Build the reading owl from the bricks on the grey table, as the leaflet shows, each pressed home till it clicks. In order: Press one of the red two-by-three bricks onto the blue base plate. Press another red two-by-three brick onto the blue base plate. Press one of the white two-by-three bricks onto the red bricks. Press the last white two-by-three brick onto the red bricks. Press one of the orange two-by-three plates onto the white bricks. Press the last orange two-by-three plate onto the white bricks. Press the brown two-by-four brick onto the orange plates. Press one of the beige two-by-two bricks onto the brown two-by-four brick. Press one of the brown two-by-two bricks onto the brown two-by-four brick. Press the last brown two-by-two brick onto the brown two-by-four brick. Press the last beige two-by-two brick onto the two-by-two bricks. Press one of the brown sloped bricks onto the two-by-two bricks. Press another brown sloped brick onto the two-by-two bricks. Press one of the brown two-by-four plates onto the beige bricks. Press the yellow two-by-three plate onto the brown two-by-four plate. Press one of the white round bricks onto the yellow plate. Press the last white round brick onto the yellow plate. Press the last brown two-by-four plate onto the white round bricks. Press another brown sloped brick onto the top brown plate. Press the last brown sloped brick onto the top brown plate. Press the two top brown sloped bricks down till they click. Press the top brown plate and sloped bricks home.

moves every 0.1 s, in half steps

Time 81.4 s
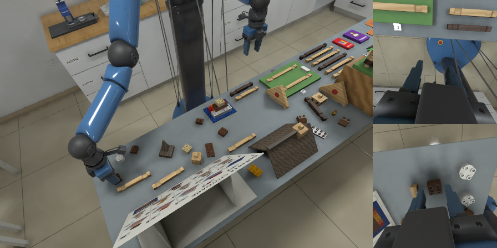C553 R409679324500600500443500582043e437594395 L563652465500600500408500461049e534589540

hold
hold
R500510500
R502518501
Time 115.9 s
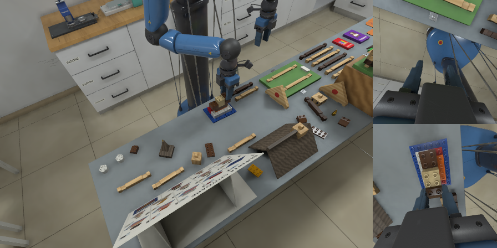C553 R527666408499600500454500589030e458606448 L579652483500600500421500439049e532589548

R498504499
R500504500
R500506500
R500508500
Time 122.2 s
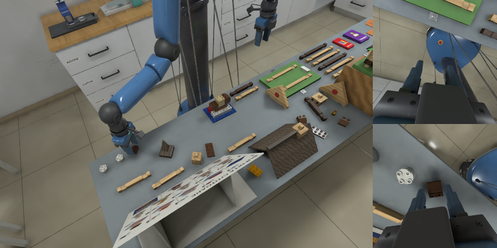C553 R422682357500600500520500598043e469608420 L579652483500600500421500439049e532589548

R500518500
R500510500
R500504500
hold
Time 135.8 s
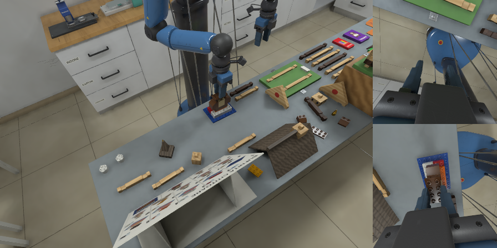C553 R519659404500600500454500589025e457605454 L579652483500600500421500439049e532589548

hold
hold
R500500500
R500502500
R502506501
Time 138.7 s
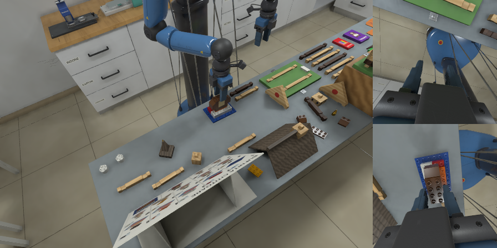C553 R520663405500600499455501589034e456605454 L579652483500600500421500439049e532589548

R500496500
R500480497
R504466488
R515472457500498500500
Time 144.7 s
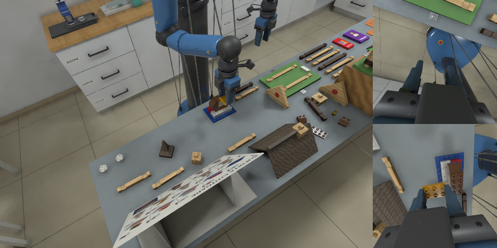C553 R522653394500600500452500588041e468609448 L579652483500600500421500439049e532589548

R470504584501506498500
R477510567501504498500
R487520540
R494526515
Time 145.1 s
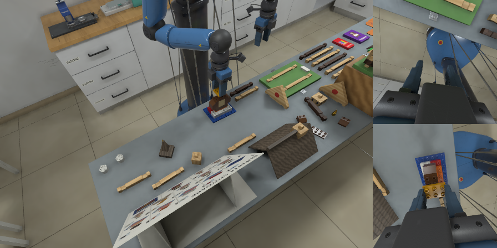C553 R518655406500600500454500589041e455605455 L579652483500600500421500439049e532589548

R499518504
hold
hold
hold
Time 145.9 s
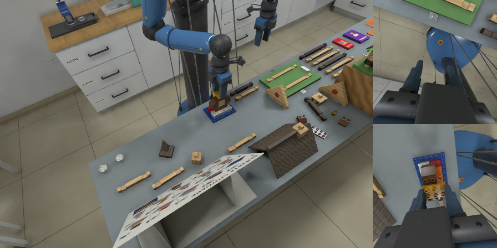C553 R519660406500600500454500589041e455604454 L579652483500600500421500439049e532589548

R500508500
R499508502
R499516502
R499524502
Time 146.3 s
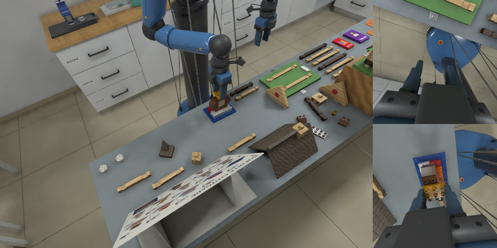C553 R519660406501600500454501589041e455604454 L579652483500600500421500439049e532589548

R499532502
R499536502
R502500497500500500500
hold
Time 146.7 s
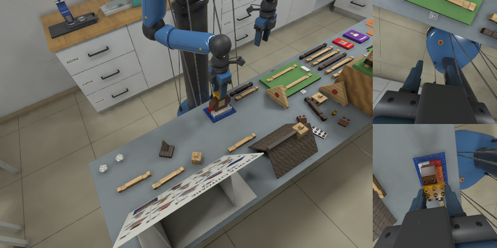C553 R519660406501600499454501589041e455604455 L579652483500600500421500439049e532589548

R502502497
hold
hold
R499500502
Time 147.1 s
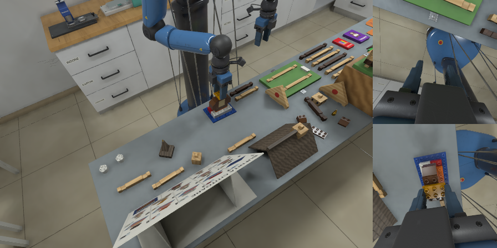C553 R519660406501600499454501589041e455605454 L579652483500600500421500439049e532589548

hold
R500496500
R500494500
R498494503
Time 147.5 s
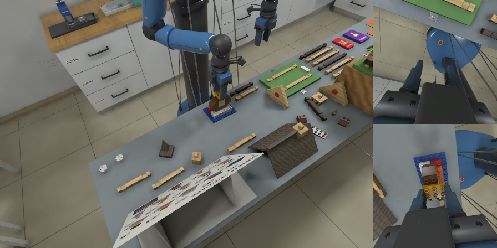C553 R519660406501600499454501589041e455604455 L579652483500600500421500439049e532589548

R498496506502500501500
hold
hold
R500500500
hold
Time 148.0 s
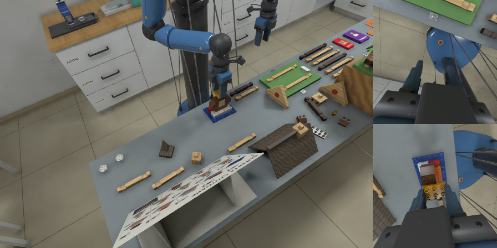C553 R519660407500600500454500589041e454604454 L579652483500600500421500439049e532589548

R500500500
hold
hold
R501502498499502502500
R501504496
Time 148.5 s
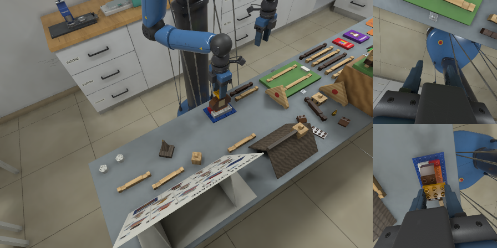C553 R519660407500600500455500589041e454604454 L579652483500600500421500439049e532589548

R500506497
R500506500
R499506502
R499512502
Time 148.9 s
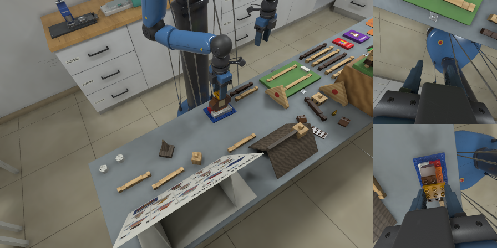C553 R519661406500600499455501589041e455604454 L579652483500600500421500439049e532589548

R499520502
R499522502
R499526502
R500530500
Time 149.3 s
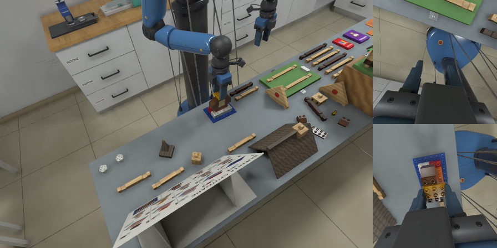C553 R519661406500600499455501589041e455604454 L579652483500600500421500439049e532589548

hold
R499522502
R499508502
R499502502
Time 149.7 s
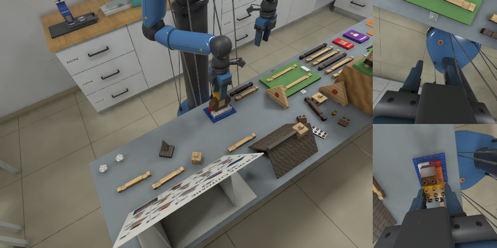C553 R519661406500600499455501589041e454605454 L579652483500600500421500439049e532589548

hold
R500500500
hold
hold
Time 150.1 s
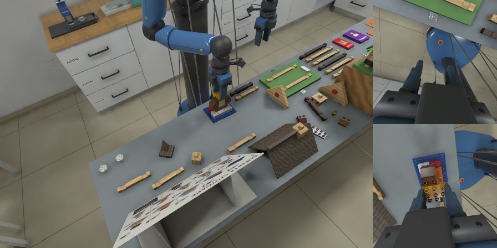C553 R519661407500600499455500589041e455605454 L579652483500600500421500439049e532589548

hold
R500500500500500500510
R500500500500500500509
hold
hold
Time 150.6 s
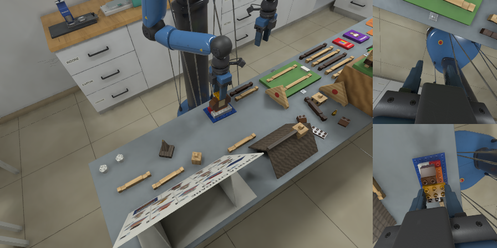C553 R519661406500600499455500589041e455604454 L579652483500600500421500439049e532589548

hold
hold
R498498499
R495484494
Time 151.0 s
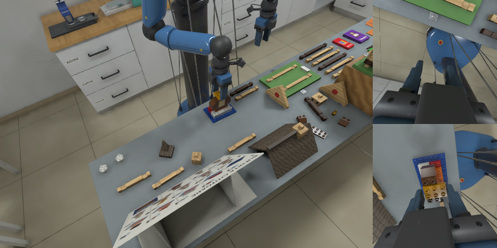C553 R518661406500600500455500589050e455604454 L579652483500600500421500439049e532589548

R486470485
R467474460500502500500
R446486433500504500488
R437492422500504500500
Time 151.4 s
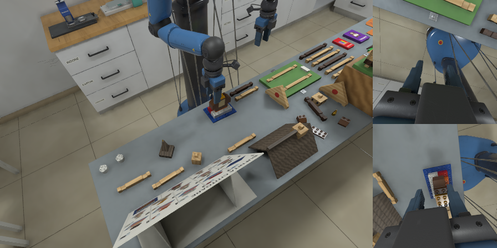C553 R510656396500600500457500590050e461605459 L579652483500600500421500439049e532589548

R434496420499506502500
R434500417499506502500
R434500417499506502500
R431500418499508502500
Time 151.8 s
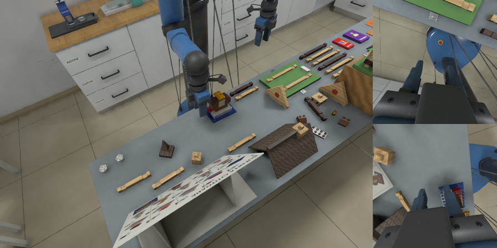C553 R497656380500600500461500592038e475608456 L579652483500600500421500439049e532589548

R428502421499508502500
R426502424499508502500
R424500427500508500500
R419500431500508500500
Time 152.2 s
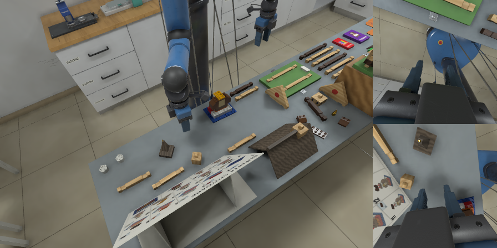C553 R481656364501600500466500594038e481610442 L579652483500600500421500439049e532589548

R415500436499508502500
R411502443499508502500
R407502448499508502500
R406500454500510503500
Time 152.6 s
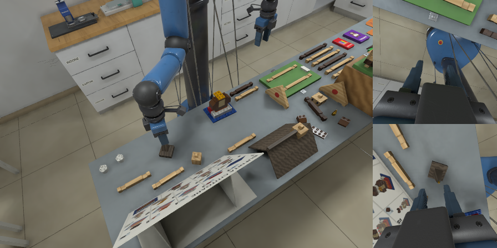C553 R459657350501600500473500596038e479610428 L579652483500600500421500439049e532589548

R402500459500510503500
R400500465499508502500
R401500470500508500500
R400500476500508500500
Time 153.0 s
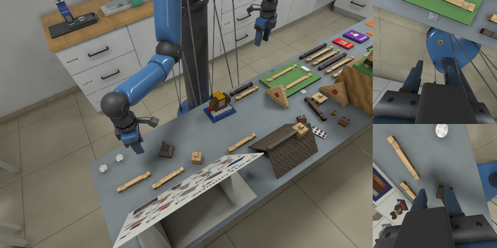C553 R439657343501600500479500598038e472608415 L579652483500600500421500439049e532589548

R397500480499508502500
R398502482499508502500
R397504484499508502500
R398512485500506500500
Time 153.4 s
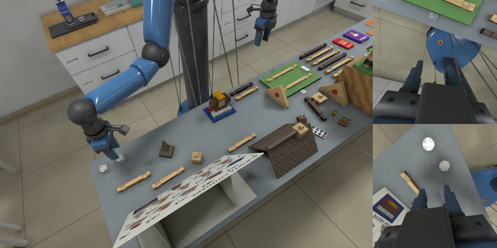C553 R414658338501600500486500599038e461603405 L579652483500600500421500439049e532589548

R404524484500506500500
R413542485500506503500
R428558488500504503500
R451566493499504502500
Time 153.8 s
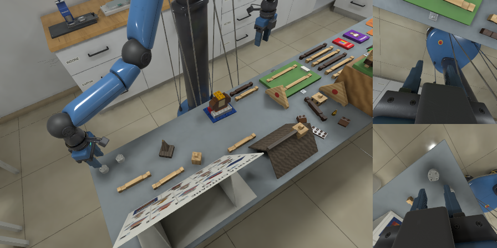C553 R397666336501600501489500599038e448595396 L579652483500600500421500439049e532589548

R476564496
R492552497
R498536499
R502518501
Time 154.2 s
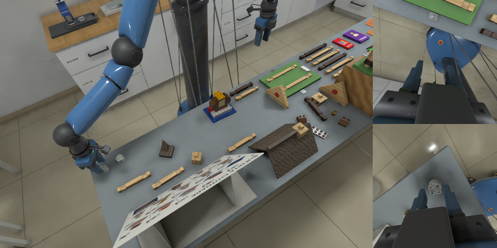C553 R394678335500600500490500600038e442589391 L579652483500600500421500439049e532589548

hold
hold
hold
R501510498500502500492
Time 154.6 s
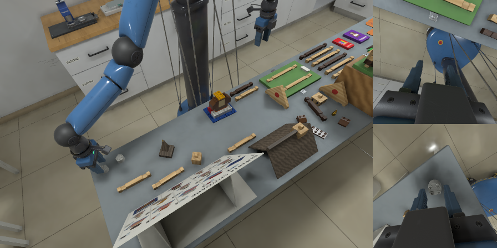C553 R394679336500600500490500600038e443590391 L579652483500600500421500439049e532589548

R502520497
R501516498
R500508500 L500500500
R500504500
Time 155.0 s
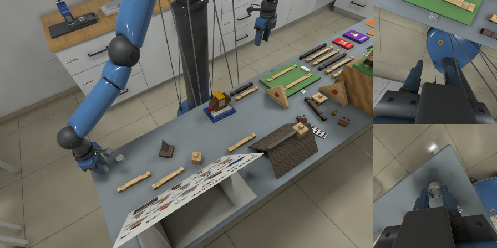C553 R394682335500600500491500600030e441587389 L579652483500600500421500439049e532589548

hold
hold
R502500501500500500470
hold
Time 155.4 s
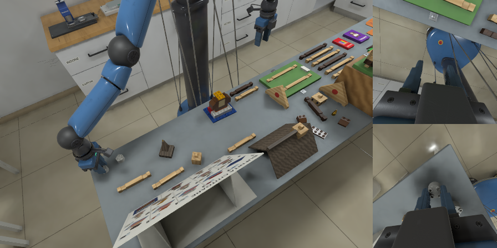C553 R394682335500600500491500600025e441587389 L579652483500600500421500439049e532589548

hold
hold
R500496500
R500478500
R502452501500498500500
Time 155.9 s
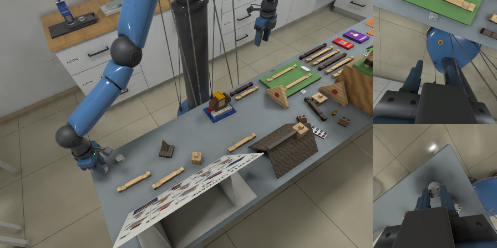C553 R394679335500600500491500600025e442589390 L579652483500600500421500439049e532589548

R510428502500496500500
R524414504500494500500
R545412509501492498500
R565418511501492498500
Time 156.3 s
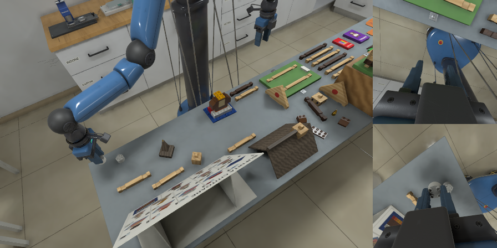C553 R401660337500600499486501599025e450597398 L579652483500600500421500439049e532589548

R585438515501490498500
R598458517501488498500
R605476517500488500500
R608488520500488500500
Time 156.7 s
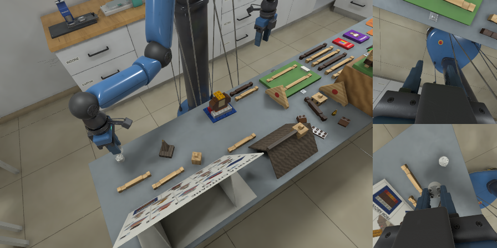C553 R423652340499600499477501597025e463604407 L579652483500600500421500439049e532589548

R610494521501488498500
R611498519501488498500
R610498521501486498500
R608498524501486498500
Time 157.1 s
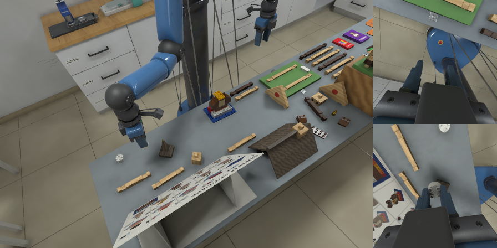C553 R447651345500600500468500595025e474608417 L579652483500600500421500439049e532589548

R608498527501486498500
R608498531500486500500
R604498536498486499500
R603498540500484497500
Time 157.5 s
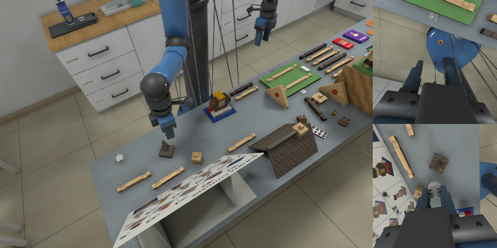C553 R470651353499600499458500591025e480610429 L579652483500600500421500439049e532589548

R601498544501484498500
R601498548501486498500
R598498551501486498500
R595498556501486498500
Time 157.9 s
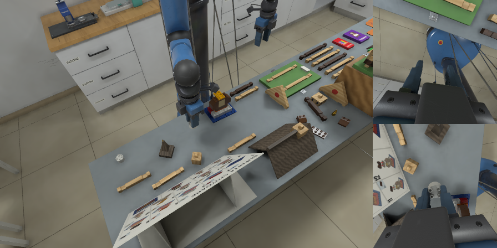C553 R492650364499600500448500585025e480610439 L579652483500600500421500439049e532589548

R591498561500486497500
R591498566500486497500
R588498569501486498500
R586498569501486498500
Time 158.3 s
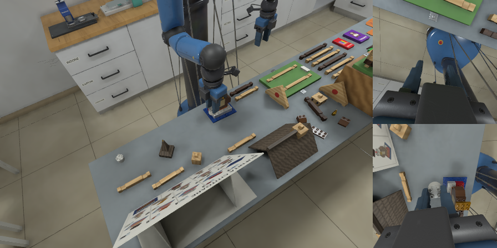C553 R511649378500600500439500579025e475610446 L579652483500600500421500439049e532589548

R583498573501488498500
R581498576501488498500
R581498576501488498500
R580498578501490498500
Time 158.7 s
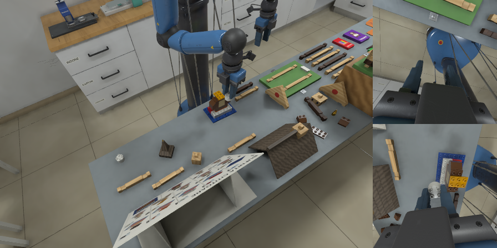C553 R529649395500600499432500573025e469609445 L579652483500600500421500439049e532589548

R582498579501490498500
R581498576501490498500
R573498570503492500500
R563498561503494500500
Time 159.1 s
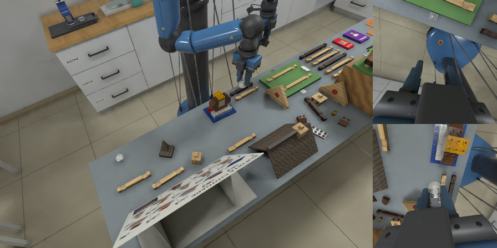C553 R545648411500600500427500569025e472610438 L579652483500600500421500439049e532589548

R548500546
R534500531501498498500
R520500517
hold
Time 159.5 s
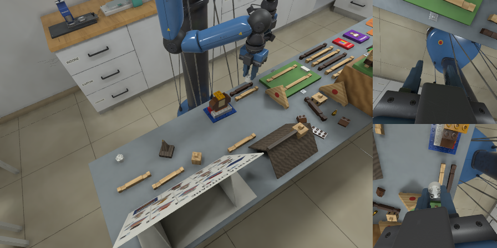C553 R551648417500600500426500568025e476610436 L579652483500600500421500439049e532589548

R502500501
hold
hold
B500500493
B500500480
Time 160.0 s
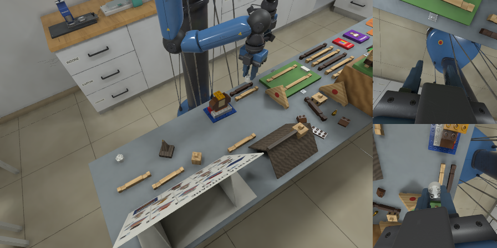C553 R550648416500600500427500569025e476610436 L579652482500600500420500440049e533589548

B500500464
B500500450
B500500440
B501499435
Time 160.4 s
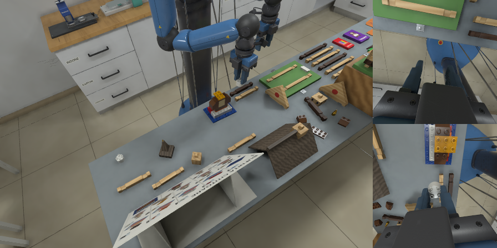C553 R539648411500600500439500580025e470610442 L578652471500600500411500454049e542589544

B501499434
B500500437
B500500445
B500500457
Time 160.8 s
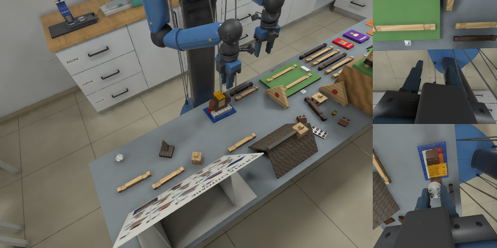C553 R525648407500600500455500589025e462610450 L574652459500600500404500471049e553589537

B500500472
B500500488
hold
hold
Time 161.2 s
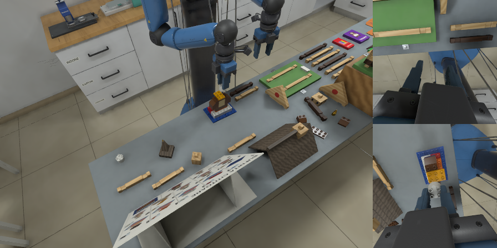C553 R523648406500600500458500591025e461610453 L573652457500600500403500474049e555589534

R502510498500496500500 B500500499
R504520499500494500500
R504522501
R502518500
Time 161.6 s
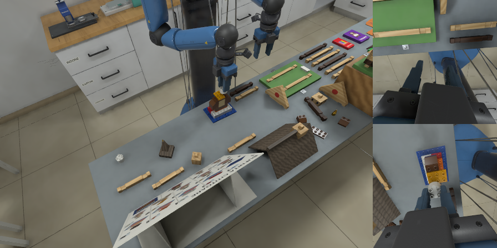C553 R523652406500600500456500590025e461610453 L573652457500600500403500474049e555589534

R500510500
hold
hold
R500508502
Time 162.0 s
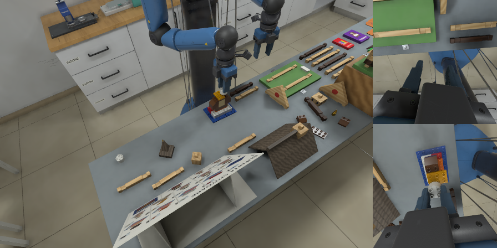C553 R523653406500600500456500590025e460610453 L573652457500600500403500474049e555589534

R500516502500500502500
R500514502
R500508500
R500506500
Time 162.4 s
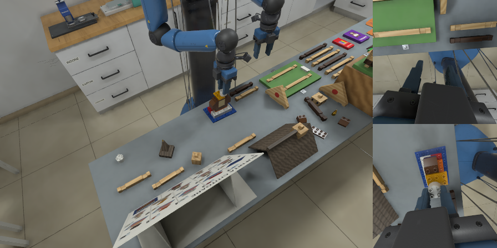C553 R523656407499600500456500590025e460610453 L573652457500600500403500474049e555589534

R500508500
R500514500
R500520500
R500524500
